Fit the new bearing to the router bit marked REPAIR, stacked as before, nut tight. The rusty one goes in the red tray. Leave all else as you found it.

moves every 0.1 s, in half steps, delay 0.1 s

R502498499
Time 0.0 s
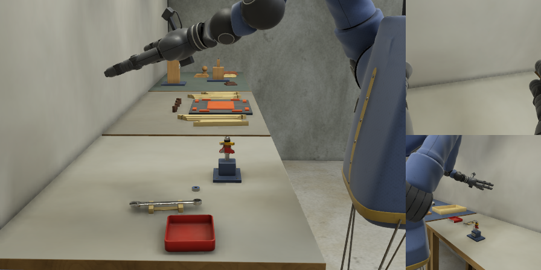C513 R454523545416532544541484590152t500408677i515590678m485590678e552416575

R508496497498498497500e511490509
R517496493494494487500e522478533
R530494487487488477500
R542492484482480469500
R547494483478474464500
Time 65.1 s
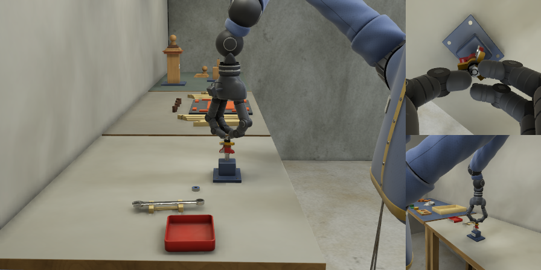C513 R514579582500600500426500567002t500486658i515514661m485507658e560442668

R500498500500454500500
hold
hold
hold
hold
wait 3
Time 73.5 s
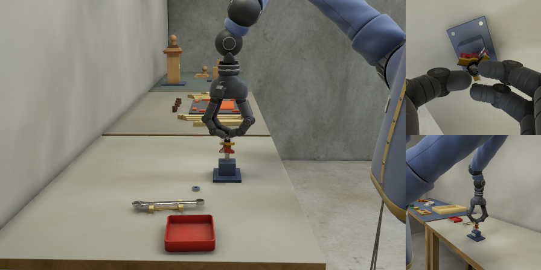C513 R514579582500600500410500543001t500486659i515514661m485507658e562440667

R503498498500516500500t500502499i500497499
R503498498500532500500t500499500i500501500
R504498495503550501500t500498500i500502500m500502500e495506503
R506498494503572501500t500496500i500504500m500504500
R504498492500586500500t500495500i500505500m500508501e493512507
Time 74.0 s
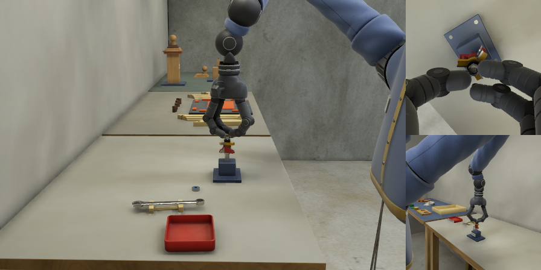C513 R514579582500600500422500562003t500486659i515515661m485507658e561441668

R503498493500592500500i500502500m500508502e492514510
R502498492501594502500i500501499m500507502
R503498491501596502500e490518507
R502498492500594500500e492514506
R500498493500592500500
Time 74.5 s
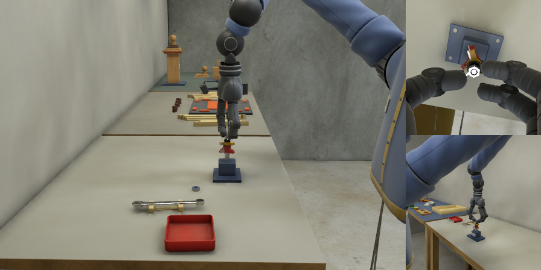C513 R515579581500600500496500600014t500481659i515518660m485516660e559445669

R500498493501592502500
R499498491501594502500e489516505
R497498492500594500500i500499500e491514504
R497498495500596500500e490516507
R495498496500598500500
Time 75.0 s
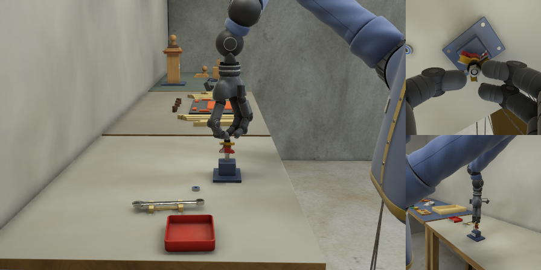C513 R514579579500600500574500567014t500481659i515518660m485517660e556448670

R495498496500596500500e490518507
R496500498503598501500
R496498498503598501500
R496498498501598502500e493518512
R497498502500598500500
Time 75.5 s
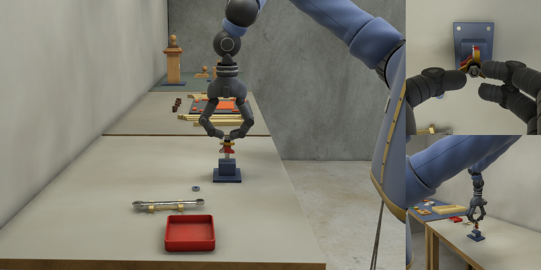C513 R512579579500600500596500472014t500480659i515517660m485517660e553453672

R498498501500598500500e496516512
R498498501501598502500
R499498503501598502500e496516512
R501498504500598500500
R501498504500598500500e497518514
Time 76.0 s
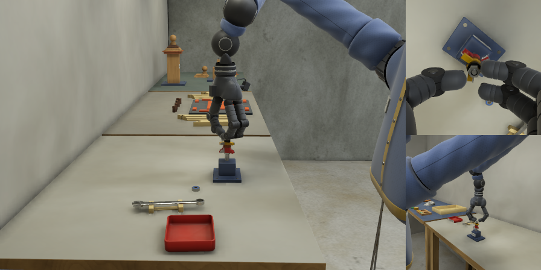C513 R511579580500600500544500410014t500480659i515517660m485517660e552456674

R501498504500598500500
R502498503503598501500e496516512
R504498502503598501500
R506498501501596502500e499514513
R507498503500594500500
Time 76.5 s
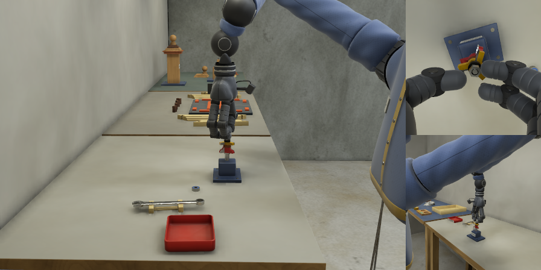C513 R511579582500600500447500415014t500480659i515517660m485517660e551461678

R507498500500590500500e499514513
R504498499500560500500
hold
hold
hold
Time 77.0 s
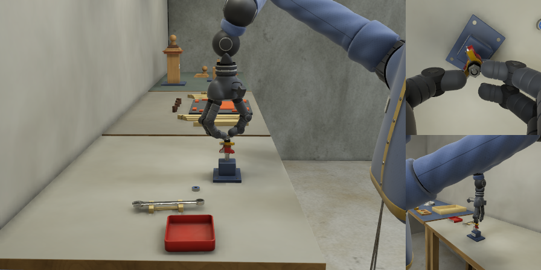C513 R512579582500600500411500454014t500480659i515517660m485517660e551462679

R502498496500498500500t500505500i500495500m500495500
R502498496500496500500
R503496498500494500500t500505500i500495500
R502496499500492500500t500504500i500498500m500495500
R502498499501492502500t500504500i500500499m500495500
R501498497501488502500t500499500m500495500
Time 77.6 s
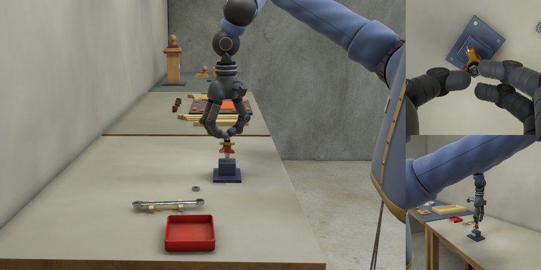C513 R512579582501600500413500450004t500486659i515514661m485512660e551462679

R499498496500468500500t500500499i500497499m500501500
R498498494499446498500t500502498i500495498m500500499e501496497
R498498494500424500500t500504497i500495498m500499498
R498498494500410500500t500505497i500494497e503490493
R500498493500404500500
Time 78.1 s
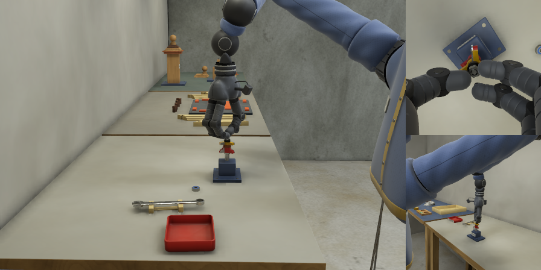C513 R512579582500600500447500415003t500486659i515514661m485508659e552460677

R500498493500404500500e502490492
R502498492500402500500
R502496492500404500500e503488491
R502496492500402500500
R503498491500404500500e504488492
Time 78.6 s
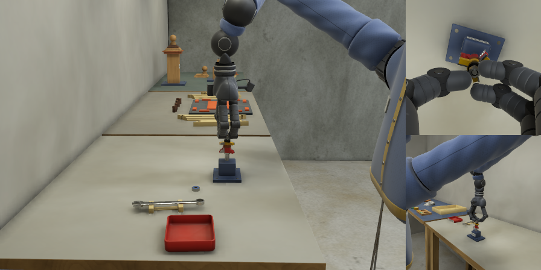C513 R511579580500600500525500403002t500486658i515515661m485508658e552457675

R504498492500404500500e504488492
R506498491500404500500e504488495
R507498493500402500500e504490495
R508498494499402498500e505490497
R508498494499404498500e508490497
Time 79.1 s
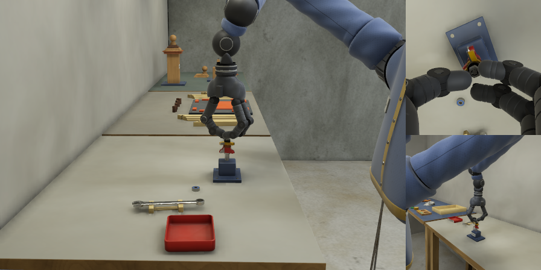C513 R512579579500600500592500461002t500486658i515515661m485508658e553453672

R509498496500404500500e508490497
R508496497500404500500e508490497
R509498499500404500500e507490500
R507498500500404500500e508490502
R508498502500402500500
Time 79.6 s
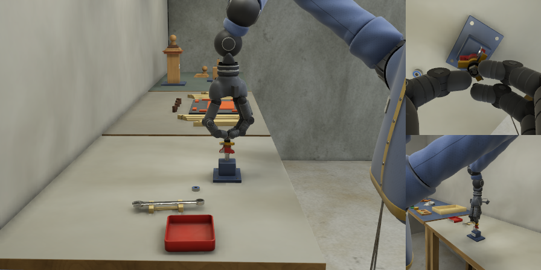C513 R514579579500600500588500548002t500486658i515514661m485508658e555449670

R508498502500404500500e510490501
R507498503499404498500
R505498504499406498500e510490501
R505498504500406500500
R502498503500408500500
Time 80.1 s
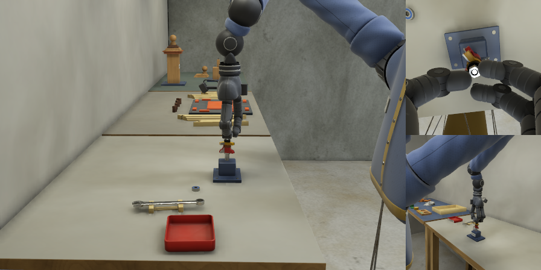C513 R515579580501600500515500599002t500486658i515514661m485508658e558445669

R502498503500406500500e509492499
R501498504500408500500
R499498503500408500500
R499498503500408500500e507490496
R499496503500416500500
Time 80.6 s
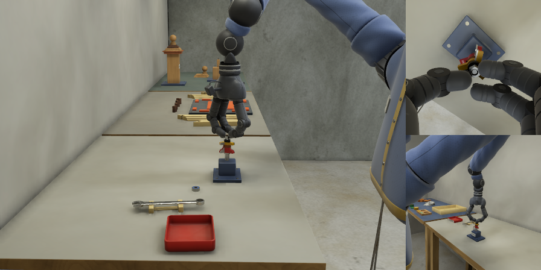C513 R515579582500600500434500575002t500486658i515515661m485508658e560442668

R500498500500450500500
Rt500504498i500492496
R502498499500498500500
hold
Rt500503499i500495497
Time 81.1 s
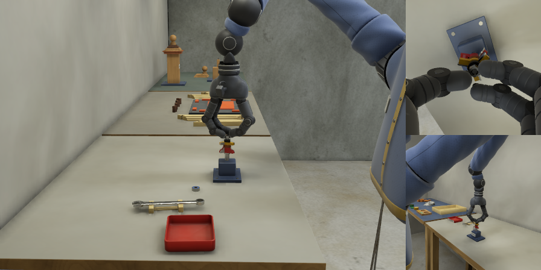C513 R514579582500600500410500543002t500487658i515515661m485508658e562441667

R502498499500506500500t500501500i500498499
R503498498500516500500t500499500i500501500m500501500
R502498496500534500500t500497500i500503500m500503500
R504498495500552500500t500496500i500504500m500504500e497506502
R506498494503572501500t500495500i500504500m500507501
R504498492503586501500i500501500m500507501
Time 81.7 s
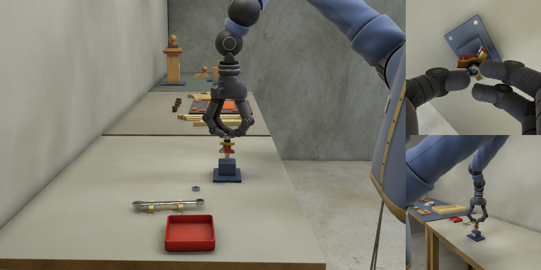C513 R514579582500600500423501564006t500484659i515517661m485510658e561441668

R503498491501594502500e491518511
R502498492500594500500i500499499m500503501e492514510
R502498492500594500500m500502501
R502498492501594502500
R500498493501594502500e490516507
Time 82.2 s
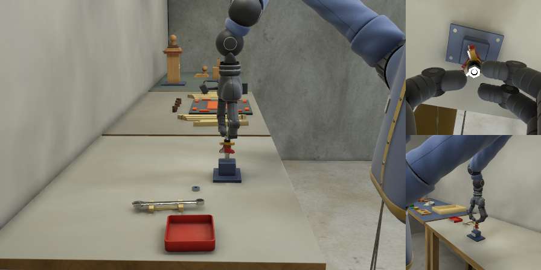C513 R515579580501600500498500600014t500481659i515518660m485517659e558445669

R500498493500594500500
R499498491500594500500e490514507
R497498495501596502500e491514504
R497498495501598502500
R497498495500598500500e491520508
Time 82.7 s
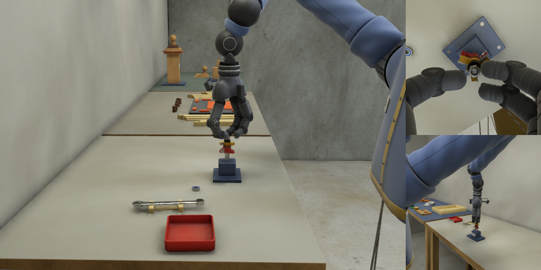C513 R514579579500600500577500564014t500481659i515517660m485517660e556448670

R495498496500598500500
R496498498502598499500e490516507
R496498498501598502500
R496498498501598502500e492516510
R497498502500598500500
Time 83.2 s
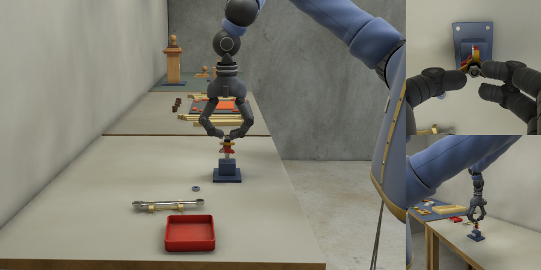C513 R512579579500600500595500469014t500481659i515517660m485517660e553453672

R497498502500598500500e495518511
R499498503503598501500
R499498503503598501500
R499498503500598500500e497520517
R501500504500598500500
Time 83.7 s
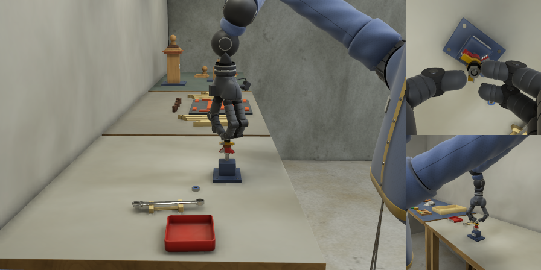C513 R511579580500600500532500405014t500481659i515517660m485517660e552457675

R502498503501598502500e499514513
R504498502501598502500
R504496502501596502500e499514513
R505498504500596500500
R507498503500594500500e499516513
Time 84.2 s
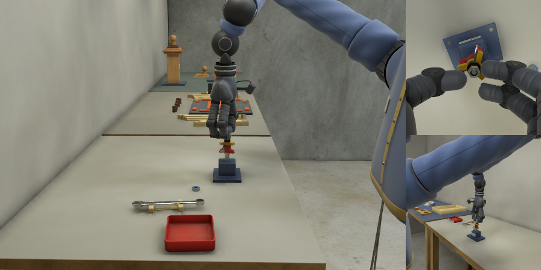C513 R511579582500600500452500412014t500481659i515517660m485517660e552460677

R507498500500590500500
R506496498500558500500
R503498498500522500500
hold
hold
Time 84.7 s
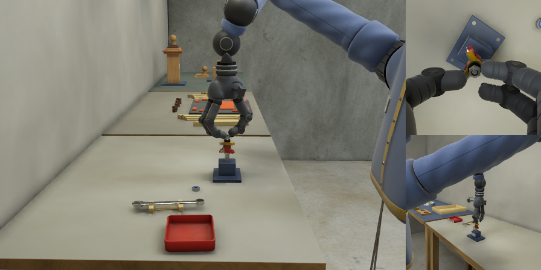C513 R512579582500600500410500456014t500481659i515517660m485517660e551463679

R502498499502496499500t500505500i500495500m500495500
R502498499502494499500
R501496497500492500500t500505500i500495500m500495500
R501496497500492500500t500504500i500501500m500495500
R503498498500492500500t500503500i500501500m500495500
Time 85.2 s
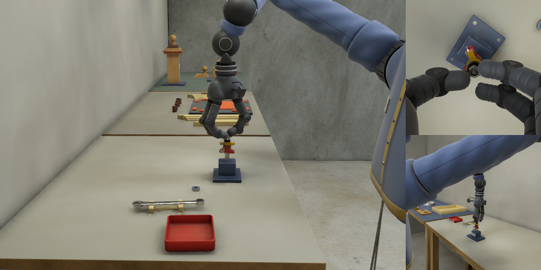C513 R512579582501600500412501453006t500485659i515514660m485513660e551463679

R503498498501492502500t500498500m500495500
R501498497501494502500t500500499i500498499m500500499e503498501
R501498497500492500500t500501498i500496498m500500499e503498501
R499498496500470500500t500504498i500496498m500500499e502498503
R499498496500446500500t500502499i500497499
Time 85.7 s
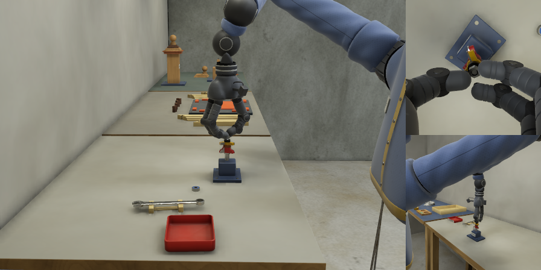C513 R512579582500600500416500446003t500486658i515515660m485509659e551462678

R498498494500424500500m500501500e502494496
R497498492499410498500m500500501
R499498491500404500500t500502499i500496499m500499500e503490493
R500498493500402500500t500503499e503488493
R502498492500402500500
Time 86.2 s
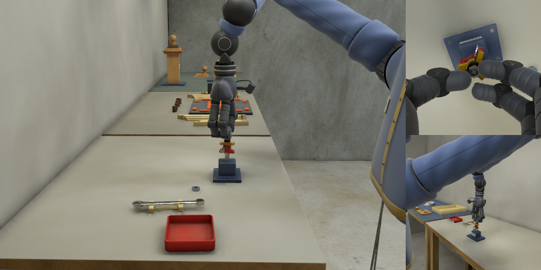C513 R511579581500600500472500404003t500486658i515514660m485509660e552459676

R502498492500402500500i500496498e503490493
R502498492500402500500
R504498492500402500500e503488493
R504498492499402498500e506488494
R507498493499404498500e506488494
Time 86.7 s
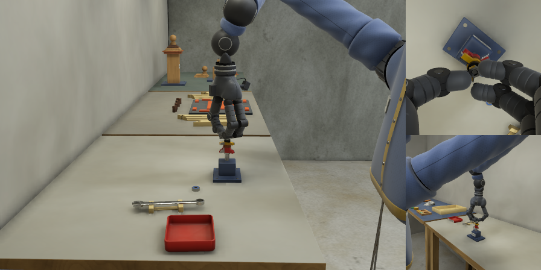C513 R511579580500600500560500420002t500486658i515514661m485508659e552455673

R507498493500402500500e505490497
R508498494500402500500e505490497
R508498497500402500500t500504498i500495498e508490497
R508498497500404500500e508490497
R509498499500404500500e509490499
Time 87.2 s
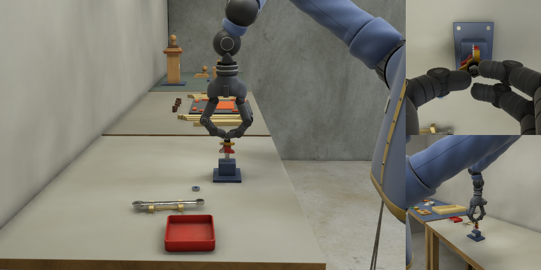C513 R513579579500600500600500498002t500486659i515514660m485508659e554451671

R509498499499404498500e507490500
R507498500499402498500e507490500
R508498502500402500500
R507498503500404500500e510492501
R505498504500406500500
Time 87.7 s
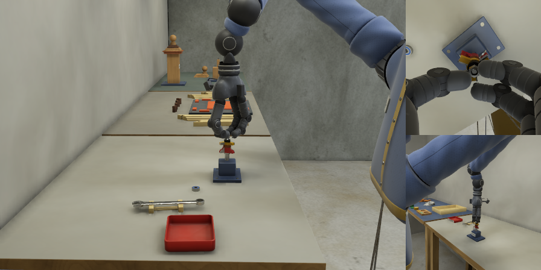C513 R514579579500600500562500579002t500486659i515514661m485508659e557447670

R505498504500406500500e510490501
R503498505500406500500
R502498503499406498500e509490499
R501498504499408498500
R499498503500406500500
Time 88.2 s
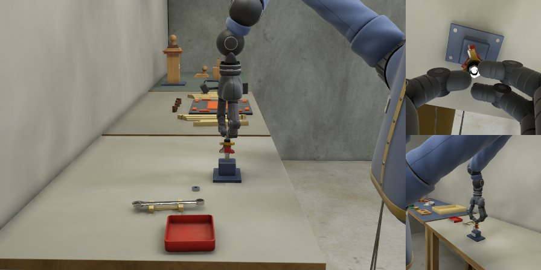C513 R515579581500600500478500598002t500486659i515514661m485508659e559444669

R499498503500424500500e506492498
R500498500500460500500
hold
Rt500503498i500496498
Rt500502499m500501500
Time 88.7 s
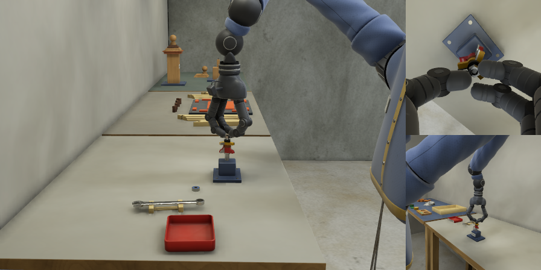C513 R514579582500600500432500573002t500486659i515514661m485508659e561442668

R503496498i500497498
R503492498
R501484497
R501478497
R497474507500510500500
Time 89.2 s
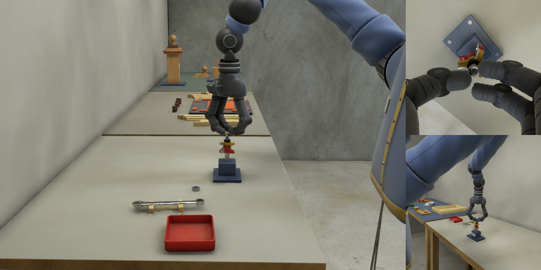C513 R514577582500600500432500574003t500486659i515514660m485509659e562441668

R487472528500530500500
R472480555500556500500e522512541
R460500577500584500500e517526551
R459526580503600501500e501544552
R471558558503602501500i500496499m500499500e478558543
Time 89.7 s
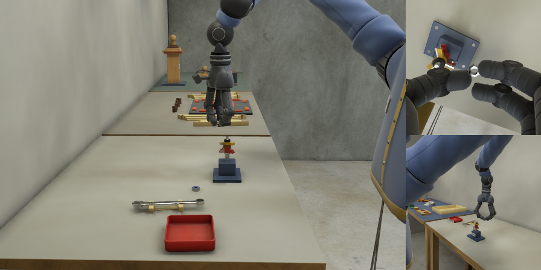C513 R508574595501600499476501597003t500486659i515514660m485509659e567443676

R482584534503600501500t500503498i500496498e463566532
R489598517501596502500t500504498e455572523
R497602509502592503500e451582523
R500590507502574503500i500495498e453596531
R501574504501552502500m500499500e464586529
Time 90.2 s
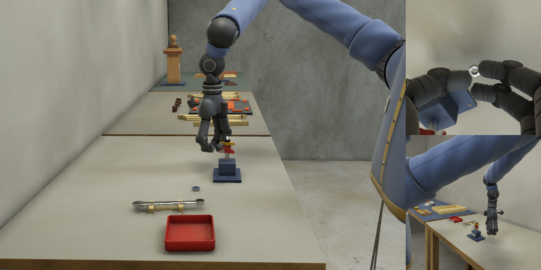C513 R503598603501600500561500579002t500487659i515515661m485508659e557460684

R501552502500526500500e477558515
R502530496501508502500
R502512496
Rt500502499i500496498m500501500
hold
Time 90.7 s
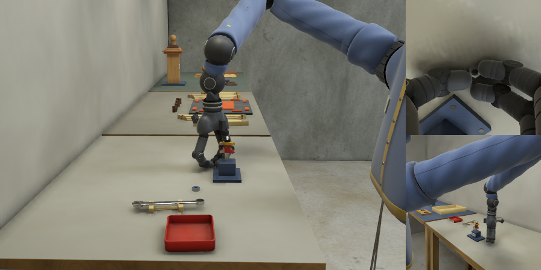C513 R503608604500600500574500568001t500487659i515515661m485507659e551473687

Ri500495498
Ri500496499m500499500
Rt500501500i500499500m500499500
R503492498t500499500i500501500m500501500
R502474496500502500500t500497500i500503500m500503500
R503448491500508500500t500496500i500504500m500504500
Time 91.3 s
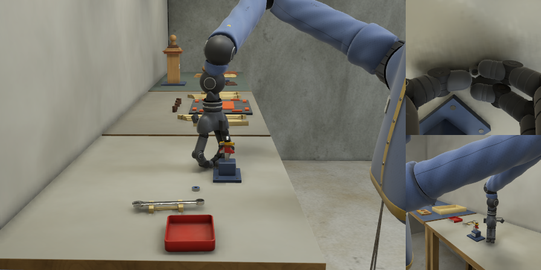C513 R503608604500600500574500568002t500486659i515515661m485507659e552473688

R511418473500524500500t500490500i500509500m500513501
R518394459500540500500t500491500i500507499m500513501e523446485
R522382450500550500500e525438476
R523388444502552499500m500505500e520442472
R530416425501554497500e501458461
